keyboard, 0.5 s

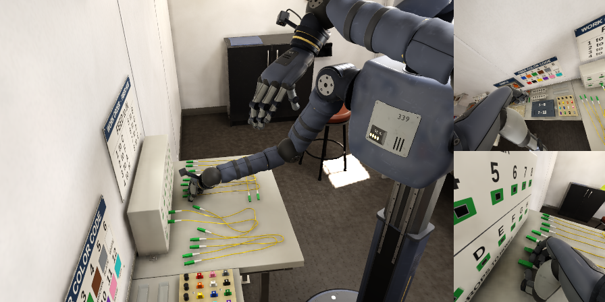R -198 887 1073, -44 90 -4, -10 -1 99, 6, tips 17 31 106, 18 62 107, 6 43 74, -10 40 66, -21 39 60. L 90 316 656, 0 100 0, 84 0 54, 96, tips 15 12 123, 21 -106 124, 4 -106 125, -13 -107 122, -28 -104 102. Base. Camera 1787, -2 53 85, 100 5 0

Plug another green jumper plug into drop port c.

R> x6 thumb 1 5 1 index 1 -8 0
